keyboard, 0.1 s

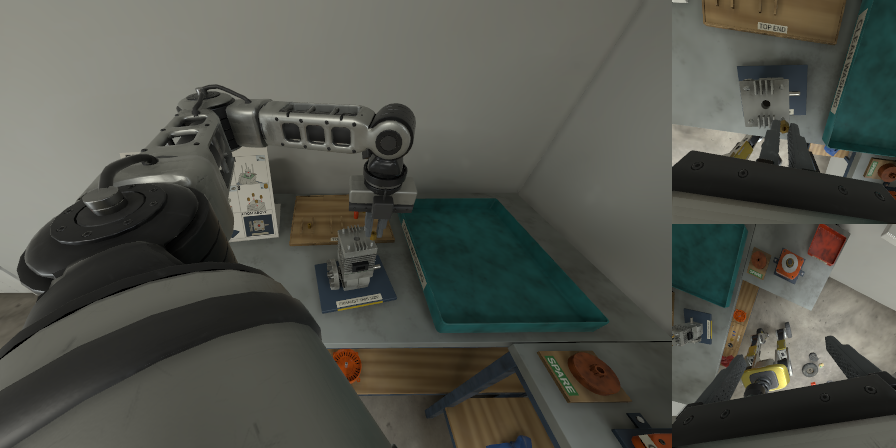R 370 10 -65, 0 100 0, 60 0 -80, 110. L 80 324 339, 0 100 8, 100 0 -5, 12. Base. Head 53 42. Camera 550, 0 67 74, 100 0 0

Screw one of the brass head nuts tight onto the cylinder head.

L> f2 s1 x6
